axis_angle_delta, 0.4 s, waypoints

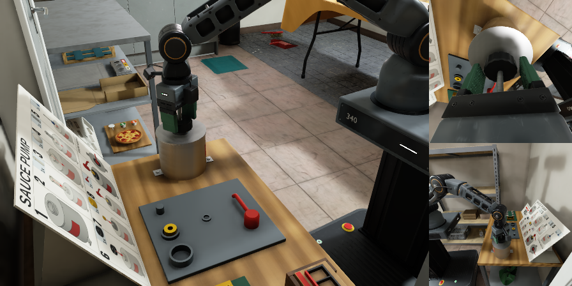R 602 -208 141, 0 0 -100, -87 -49 0, 67. Camera 911 534 577, -40 -74 -54, -87 49 -2

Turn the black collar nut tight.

position: 0.0 0.0 0.1; rotation: 0.00 0.00 1.00 27.8
